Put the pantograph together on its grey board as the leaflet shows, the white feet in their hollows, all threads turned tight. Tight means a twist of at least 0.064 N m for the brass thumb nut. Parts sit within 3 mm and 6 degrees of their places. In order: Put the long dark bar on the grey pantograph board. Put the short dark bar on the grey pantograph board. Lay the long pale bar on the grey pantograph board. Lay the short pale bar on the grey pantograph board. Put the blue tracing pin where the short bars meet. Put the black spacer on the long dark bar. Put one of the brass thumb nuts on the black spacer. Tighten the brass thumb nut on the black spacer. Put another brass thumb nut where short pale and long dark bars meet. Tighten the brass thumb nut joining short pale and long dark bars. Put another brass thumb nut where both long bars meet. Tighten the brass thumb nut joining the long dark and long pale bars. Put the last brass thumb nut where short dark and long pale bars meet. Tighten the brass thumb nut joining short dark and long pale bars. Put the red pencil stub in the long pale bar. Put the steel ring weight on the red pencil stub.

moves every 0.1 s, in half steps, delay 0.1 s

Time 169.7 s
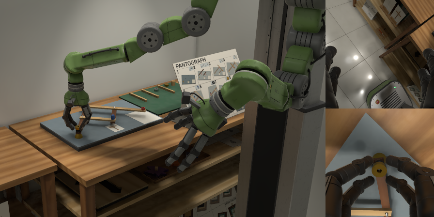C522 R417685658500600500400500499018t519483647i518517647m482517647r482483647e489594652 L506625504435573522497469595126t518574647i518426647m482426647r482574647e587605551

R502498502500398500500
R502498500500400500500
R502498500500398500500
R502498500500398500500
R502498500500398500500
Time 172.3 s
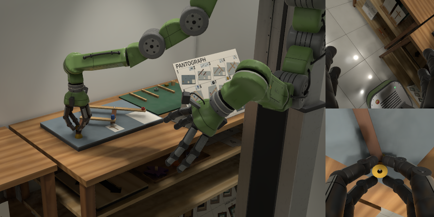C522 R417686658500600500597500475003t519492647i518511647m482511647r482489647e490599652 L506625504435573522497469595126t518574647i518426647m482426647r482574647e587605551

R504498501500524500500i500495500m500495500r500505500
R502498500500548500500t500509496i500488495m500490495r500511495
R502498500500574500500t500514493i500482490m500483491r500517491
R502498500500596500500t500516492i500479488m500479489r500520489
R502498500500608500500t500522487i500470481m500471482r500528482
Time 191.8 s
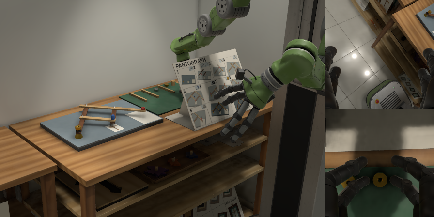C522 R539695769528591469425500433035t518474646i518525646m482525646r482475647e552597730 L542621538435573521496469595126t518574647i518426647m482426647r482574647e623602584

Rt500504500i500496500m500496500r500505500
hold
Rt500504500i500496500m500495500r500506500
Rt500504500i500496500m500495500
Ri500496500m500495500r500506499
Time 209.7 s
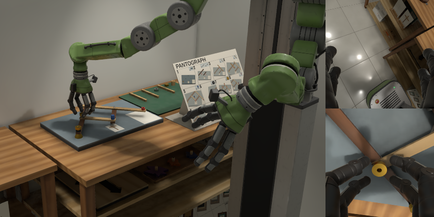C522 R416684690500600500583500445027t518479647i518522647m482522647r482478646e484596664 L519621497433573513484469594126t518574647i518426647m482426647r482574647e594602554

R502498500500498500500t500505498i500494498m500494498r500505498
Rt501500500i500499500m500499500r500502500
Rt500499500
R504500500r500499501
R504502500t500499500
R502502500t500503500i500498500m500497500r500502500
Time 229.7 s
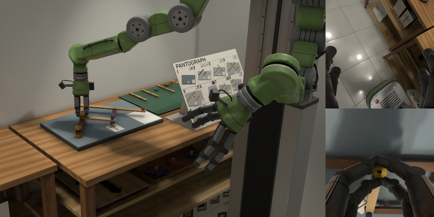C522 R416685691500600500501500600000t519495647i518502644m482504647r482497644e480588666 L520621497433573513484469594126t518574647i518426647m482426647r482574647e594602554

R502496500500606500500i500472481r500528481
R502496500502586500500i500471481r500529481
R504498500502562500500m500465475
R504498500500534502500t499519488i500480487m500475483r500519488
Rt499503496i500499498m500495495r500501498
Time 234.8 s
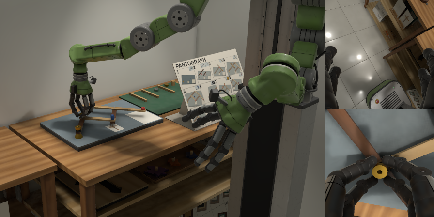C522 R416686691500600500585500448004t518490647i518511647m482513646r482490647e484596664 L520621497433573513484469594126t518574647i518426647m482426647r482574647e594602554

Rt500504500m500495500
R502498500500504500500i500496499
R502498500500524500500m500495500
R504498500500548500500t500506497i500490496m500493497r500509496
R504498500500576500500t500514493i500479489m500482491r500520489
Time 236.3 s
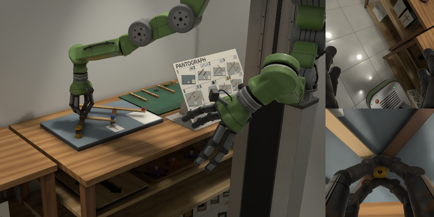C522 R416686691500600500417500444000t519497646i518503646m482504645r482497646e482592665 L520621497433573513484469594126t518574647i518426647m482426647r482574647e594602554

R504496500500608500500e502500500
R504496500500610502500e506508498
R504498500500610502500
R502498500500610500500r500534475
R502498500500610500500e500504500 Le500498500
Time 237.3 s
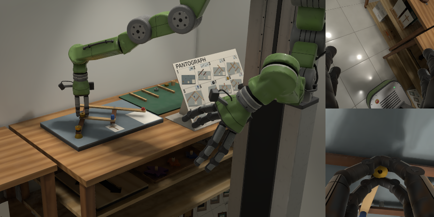C522 R416686691500600500491500600000t519498645i518504647m482504644r482495647e481589665 L520621497433573513484469594126t518574647i518426647m482426647r482574647e594602554

R502498500500604500500
R502496500500586500500
R502496500500562500500t499522486m500470480r500535475
R502498500500534500500t499513491i500475483m500481488r500524484
Rt499492500i500500496m500503499r500500496
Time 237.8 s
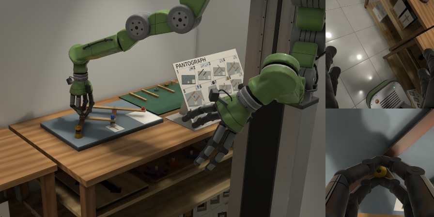C522 R416686691500600500569500572000t519499645i518505647m482504644r482495647e479586666 L520621497433573513484469594126t518574647i518426647m482426647r482574647e594602554

Rt499480502i500518500m500519502r500482500
Rt500478502i500520500m500520502r500480500
Rt500483502r500481501
Rm500508501
Rt500498500r500497500
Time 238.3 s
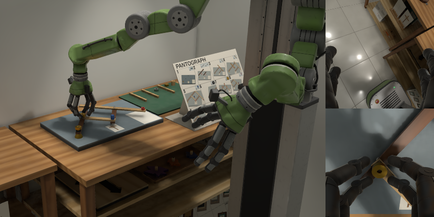C522 R416686691500600500572500569029t519477646i518522646m482522646r482478646e479586666 L520621497433573513484469594126t518574647i518426647m482426647r482574647e594602554

hold
R504496500500494500500
R506496500500486500500
R508498499500476500500
R510498499500468500500
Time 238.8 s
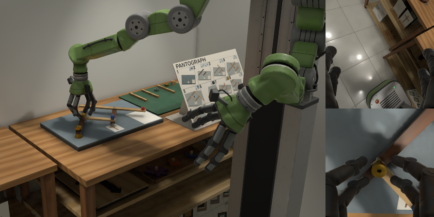C522 R416685691500600500569500572034t519475646i518525646m482525647r482475646e480586666 L520621497433573513484469594126t518574647i518426647m482426647r482574647e594602554

R510498499500464502500
R510498499500464502500
R512498499500464500500
R510498499500462500500
R510498499500462500500
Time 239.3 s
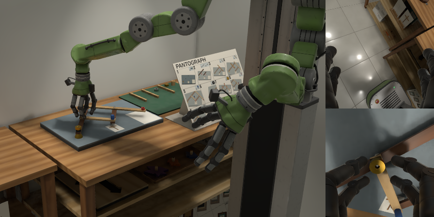C522 R418686690500600500542500591034t519475646i518525646m482525647r482475646e483588665 L520621497433573513484469594126t518574647i518426647m482426647r482574647e594602554

R510496499500464500500
R510498499500468500500
R508498501500472500500
R508498499500480500500
R504498500500488500500
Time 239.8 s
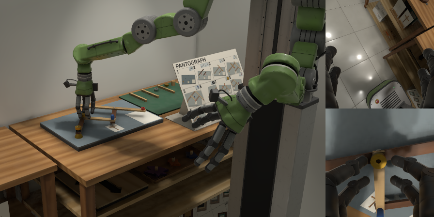C522 R420685690500600500510500599034t519475646i518525646m482525647r482475646e485589664 L520621497433573513484469594126t518574647i518426647m482426647r482574647e594602554

hold
R502498500
hold
hold
R504500500
Rt500502500i500498500m500497500r500502500e502506500
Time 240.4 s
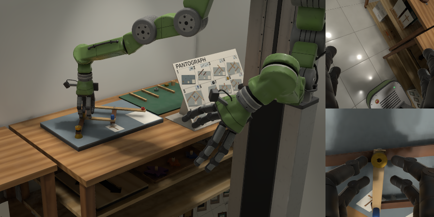C522 R421685690500600500505500600034t519475646i518525646m482525647r482475646e485590664 L520621497433573513484469594126t518574647i518426647m482426647r482574647e594602554

R504500500t500504500i500495500m500495500r500504500
Rt500504500
Rt500504500i500495500m500495500r500504500
Rt500504500i500495500m500495500r500504500
Rt500504500i500495500m500495500r500504500
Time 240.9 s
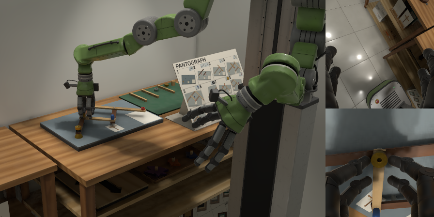C522 R421686690500600500505500600024t519479646i518520646m482519647r482479646e486590664 L520621497433573513484469594126t518574647i518426647m482426647r482574647e594603554

Rt500504500i500499500m500495500r500504500
Rt500499500i500501500m500495500r500504500
Rm500495500r500504501
Rm500495500r500504501
Rm500495500r500505500
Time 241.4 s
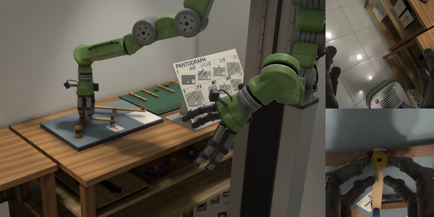C522 R421686690500600500505500600024t519480647i518520647m482512647r482485647e486590664 L520621497433573513484469594126t518574647i518426647m482426647r482574647e594603554

Rm500495500r500506500
Rm500495500r500506500
Rm500495500r500506500
Rr500506500
Rt500507498i500490497m500491496r500509496
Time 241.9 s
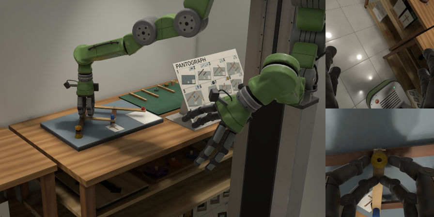C522 R421686690500600500505500600024t519480647i518520647m482506647r482492648e486590664 L520621497433573513484469594126t518574647i518426647m482426647r482574647e594603554

Rt500502500i500497500m500498499r500504499
Rt500501500i500499500m500497499
Rt500506498i500490497m500488495r500512495
Rt500513495i500480492m500479489r500522489
Rt500517493i500475489m500474485r500527485
R502498498500508500500e502504498
R502498496500516500500t500517493i500476489m500474485r500526485e502510498 Le500500498
R502498496500526500500
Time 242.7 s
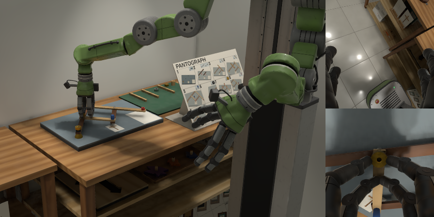C522 R421686690500600500508500600019t519482646i518517646m482505647r482495647e486591664 L520621497433573513484469594126t518574647i518426647m482426647r482574647e594603554

R502498494500534500500
R502498494500536500500
R500498494500536500500
R500498496500536500500
R500498496500538502500
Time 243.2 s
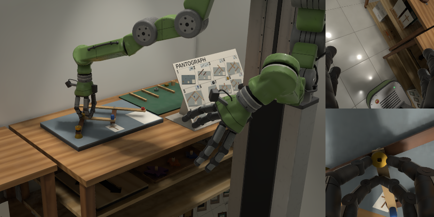C522 R420686689500600500536500593018t518482646i518517646m482505647r482495647e486591663 L520621497433573513484469594126t518574647i518426647m482426647r482574647e594603554

R500498496500538502500
R500498494500536500500
R498498496500532500500
R500498496500528500500
R500498498500516500500
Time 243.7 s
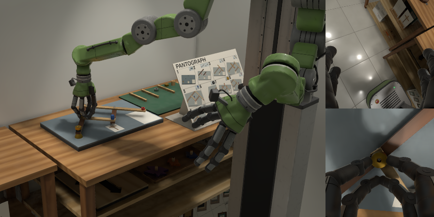C522 R420686688500600500565500576018t518482646i518517646m482505647r482495647e485590663 L520621497433573513484469594126t518574647i518426647m482426647r482574647e594603554

hold
R502498500
hold
hold
hold
hold
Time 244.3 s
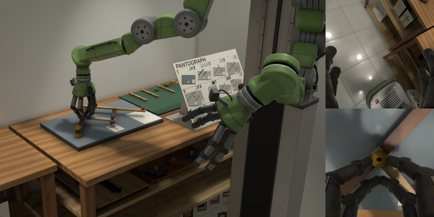C522 R419686687500600500570500571020t517482646i518518646m482505647r482494648e484589663 L520621497433573513484469594126t518574647i518426647m482426647r482574647e594603554

Rt500508497i499488496m500486494r500514494
Rt499500500i500499500m500499500r500501500
Rt500499500i500501500m500501500r500499500
Rt500498500i500501500m500501500r500499500
Rt501498500i500502500m500502499r500499499
Rt501498499m500502499r500498499
Rt501492500i500509500m500512499r500488499
Ri500509500m500517500r500483500
Rt500495501i500507500r500485500
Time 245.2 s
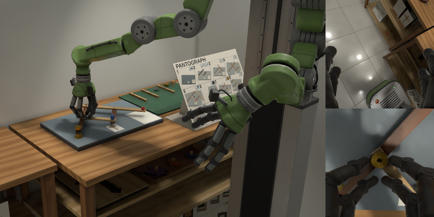C522 R419686687500600500570500571032t518475646i518523647m482512647r482487647e484589663 L519621497433573513484469594126t518574647i518426647m482426647r482574647e594603554

Rt500500501i500502500
Rt500503500i500498500
Ri500497500
hold
hold
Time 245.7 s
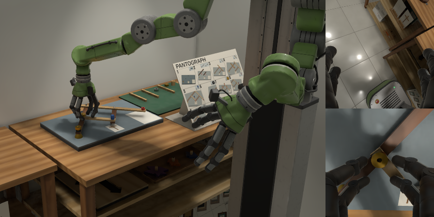C522 R419686687500600500570500571035t518475647i518526647m482525647r482475647e484589663 L520621497433573513484469594126t518574647i518426647m482426647r482574647e594603554

R502488500
R502474500e512502497
R504456502e522508492
R504442502498498502500e526510492
R505438508498490506500e528506496
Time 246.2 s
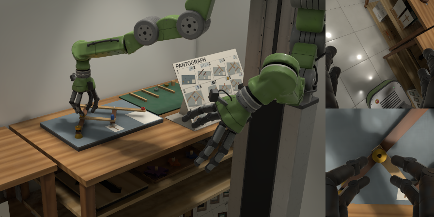C522 R419679687499600500570500571034t518475646i518525647m482525647r482475647e487590662 L519621497433573513484469594126t518574647i518426647m482426647r482574647e594603554

R509446513499482508500
R512458523497472514500
R514472531497464520500
R515480539500454528500
R517482543502448532500
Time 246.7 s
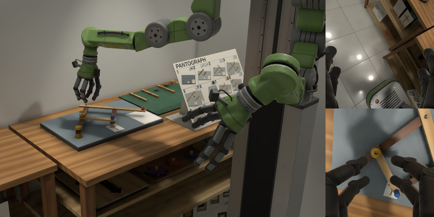C522 R421668693486599497550510586034t518475646i518525647m482525647r482475647e497592662 L520621497433573513484469594126t518574647i518426647m482426647r482574647e594603554

R519484545506446534500
R519484545509448535500
R517486543511450535500
R515486541514454533500
R513488537514460531500
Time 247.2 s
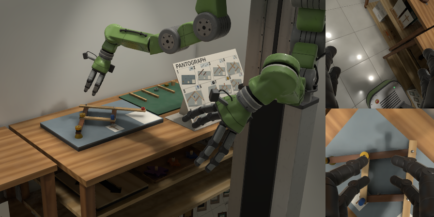C522 R425663705458590490499510599034t518475646i518525647m482525647r482475647e510598663 L520621497433573513484469594126t518574647i518426647m482426647r482574647e594603554

R512490531514466527500
R512492525512474521500
R509494519509480515500
R507496514507488512500
R505496508505494508500
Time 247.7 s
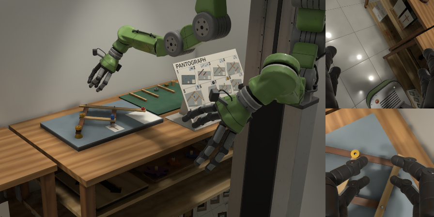C522 R427661712443581486472497596034t518475646i518525647m482525647r482475647e515601665 L520621497433573513484469594126t518574647i518426647m482426647r482574647e593603554

R504498502502496504500
hold
hold
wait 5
B497500498
B487500490
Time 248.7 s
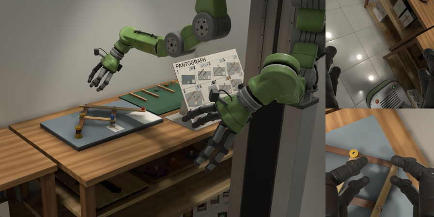C522 R427661712441580486470494595034t518475646i518525647m482525647r482475647e516602665 L520621497433573513484469594126t518574647i518426647m482426647r482574647e594603554

B474500480
B461501470
B451501462
R509496507 B444501457
B441502456
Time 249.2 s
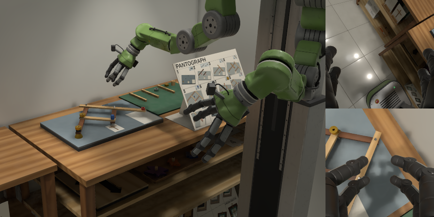C522 R447661736441580492479494598034t518475646i518525647m482525647r482475647e532602681 L521622513434573519492469595126t518574647i518426647m482426647r482574647e600603564

B443502457
B449502460
B458501467
B469501475
B481500485
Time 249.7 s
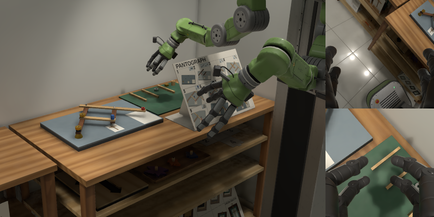C522 R490661774439580500494495600034t518475646i518525647m482525647r482475647e564602706 L529621543437573528507469595126t518574647i518426647m482426647r482574647e613603580

hold
hold
hold
hold
hold
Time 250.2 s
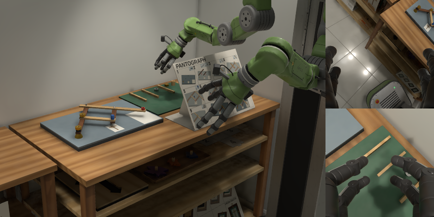C522 R497661779440580502496494600034t518475646i518525647m482525647r482475647e570602710 L529621547439573530509469595126t518574647i518426647m482426647r482574647e616603582

hold
hold
hold
hold
R504500499503496497500
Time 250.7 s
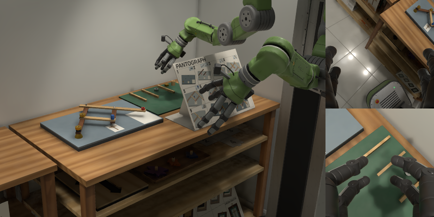C522 R497661780440580502496494600034t518475646i518525647m482525647r482475647e570602710 L530621548438573530509469595126t518574647i518426647m482426647r482574647e616603583

R512500498506488494500
R522502501511478490500
R532504501514468486500
R542506500519456481500
R547508500519446476500
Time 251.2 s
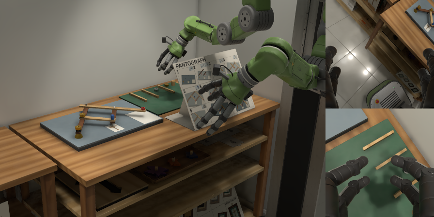C522 R501662779446584500480487597034t518475646i518525647m482525647r482475647e570602711 L529621547439573530509469595126t518574647i518426647m482426647r482574647e616603583

R549510500519440476500
R549510500517438477500
R551508501514438478500
R551510501509438478500
R551512499505436479500
